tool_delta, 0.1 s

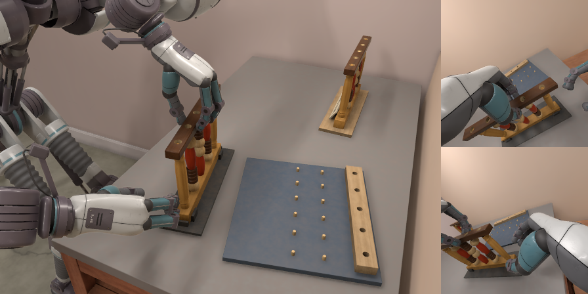R -131 500 547, 32 51 80, 93 2 -38, 48, tips 22 24 153, 30 92 155, 6 93 154. L -60 413 700, 1 100 -1, -96 2 28, 23, tips 22 -35 153, 33 -78 155, 9 -78 154. Base. Camera 627, 0 57 82, 100 0 0

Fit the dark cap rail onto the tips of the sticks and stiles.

R515471459500500500500t500500500i500500500m500500500 L500500499500500500485t504471490i498516494m499512495
